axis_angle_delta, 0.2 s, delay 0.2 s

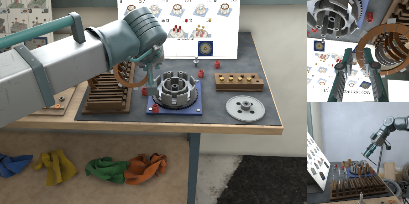R 634 -443 139, 64 4 -77, -17 98 -8, 19. Base. Camera -12 -528 581, 74 10 -66, 9 -99 -5

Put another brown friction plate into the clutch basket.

position: 1.5 -6.2 -1.1; rotation: 0.07 0.97 -0.25 19.9; gripper: 0.0
base: 0.0 0.0 0.0
